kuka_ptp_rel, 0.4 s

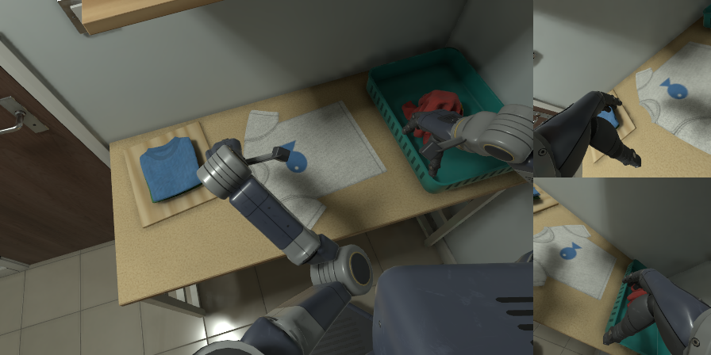R joints 70 69 -64 127 59 -97 41, 417 -257 1052, 0 0 -100, 100 0 0, 96, tips 15 -11 123, 21 104 125, 4 106 125, -13 105 122, -28 104 102. L joints -53 58 57 111 -42 -97 -29, 499 142 1027, 0 0 -100, -100 0 0, 96, tips 15 11 123, 21 -104 125, 4 -105 125, -12 -105 122, -28 -104 102. Torso joints 591. Base. Camera 118 116 1687, 46 -4 -88, -26 -96 -9

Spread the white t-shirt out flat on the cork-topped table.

R: PTP_REL {A1 1.46, A2 -6.07, A3 -7.51, A4 -2.28, A5 -8.19, A6 6.35, A7 -3.98}
R: GRIP(87.0)
R: SET_thumb({thumb_x 0.1, thumb_y 11.8, thumb_z 2.2})
R: SET_index({index_x -0.1, index_y -6.2, index_z 1.0})
R: SET_middle({middle_x 0.0, middle_y -1.9, middle_z 0.0})
R: SET_ring({ring_x 0.1, ring_y -6.6, ring_z 0.1})
R: SET_little({little_x 0.1, little_y -4.0, little_z 2.0})
L: PTP_REL {A1 -3.37, A2 -5.30, A3 3.49, A4 -1.25, A5 3.46, A6 5.41, A7 4.73}
L: GRIP(88.0)
L: SET_thumb({thumb_x 0.1, thumb_y -10.5, thumb_z 2.1})
L: SET_index({index_x -0.1, index_y 6.2, index_z 1.0})
L: SET_middle({middle_x 0.0, middle_y 1.9, middle_z 0.0})
L: SET_ring({ring_x 0.1, ring_y 4.8, ring_z 0.1})
L: SET_little({little_x 0.0, little_y 3.0, little_z 2.0})
